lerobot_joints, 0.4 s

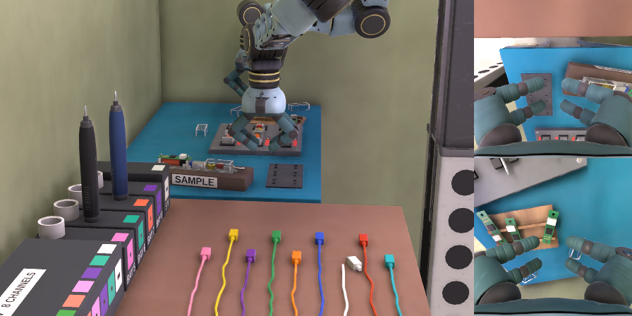R joints -8 28 -4 108 24 -98 28, 360 -329 60, -2 -6 -100, 96 -29 -1, 31, tips 19 -24 108, 19 24 109, -19 24 109, -19 -24 109. L joints 54 61 -99 124 -129 69 70, 301 206 75, 0 0 -100, 100 -3 0, 20, tips 18 18 109, 19 -19 109, -19 -18 109, -19 18 109. Torso joints 876. Base. Camera 222 1682 526, 8 -95 -30, -100 -9 0
{"right_j1.pos": -8.3, "right_j2.pos": 28.2, "right_j3.pos": -3.6, "right_j4.pos": 108.0, "right_j5.pos": 24.3, "right_j6.pos": -98.1, "right_j7.pos": 28.1, "right_grip.pos": 28, "right_thumb_x.pos": 18.7, "right_thumb_y.pos": -23.8, "right_thumb_z.pos": 108.4, "right_index_x.pos": 18.6, "right_index_y.pos": 23.6, "right_index_z.pos": 108.8, "right_middle_x.pos": -18.6, "right_middle_y.pos": 24.5, "right_middle_z.pos": 108.7, "right_ring_x.pos": -18.6, "right_ring_y.pos": -23.7, "right_ring_z.pos": 108.9, "left_j1.pos": 54.3, "left_j2.pos": 61.4, "left_j3.pos": -98.8, "left_j4.pos": 124.3, "left_j5.pos": -128.8, "left_j6.pos": 68.6, "left_j7.pos": 70.0, "left_grip.pos": 18, "left_thumb_x.pos": 18.5, "left_thumb_y.pos": 18.1, "left_thumb_z.pos": 108.8, "left_index_x.pos": 18.6, "left_index_y.pos": -18.6, "left_index_z.pos": 109.3, "left_middle_x.pos": -18.6, "left_middle_y.pos": -17.8, "left_middle_z.pos": 109.0, "left_ring_x.pos": -18.6, "left_ring_y.pos": 18.1, "left_ring_z.pos": 109.1, "t1.pos": 876.4, "forward.pos": 0.0, "left.pos": 0.0, "turn_left.pos": 0.0}

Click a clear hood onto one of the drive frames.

{"right_j1.pos": -1.1, "right_j2.pos": 28.8, "right_j3.pos": 2.2, "right_j4.pos": 92.5, "right_j5.pos": 28.6, "right_j6.pos": -91.9, "right_j7.pos": 24.4, "right_grip.pos": 28, "right_thumb_x.pos": 18.7, "right_thumb_y.pos": -23.9, "right_thumb_z.pos": 108.4, "right_index_x.pos": 18.6, "right_index_y.pos": 23.7, "right_index_z.pos": 108.7, "right_middle_x.pos": -18.6, "right_middle_y.pos": 24.5, "right_middle_z.pos": 108.6, "right_ring_x.pos": -18.6, "right_ring_y.pos": -23.7, "right_ring_z.pos": 108.8, "left_j1.pos": 54.3, "left_j2.pos": 61.4, "left_j3.pos": -98.8, "left_j4.pos": 124.3, "left_j5.pos": -128.8, "left_j6.pos": 68.6, "left_j7.pos": 70.0, "left_grip.pos": 18, "left_thumb_x.pos": 18.5, "left_thumb_y.pos": 18.7, "left_thumb_z.pos": 108.9, "left_index_x.pos": 18.6, "left_index_y.pos": -18.4, "left_index_z.pos": 109.2, "left_middle_x.pos": -18.6, "left_middle_y.pos": -17.5, "left_middle_z.pos": 109.2, "left_ring_x.pos": -18.6, "left_ring_y.pos": 17.7, "left_ring_z.pos": 108.9, "t1.pos": 876.4, "forward.pos": 0.0, "left.pos": 0.0, "turn_left.pos": 0.0}
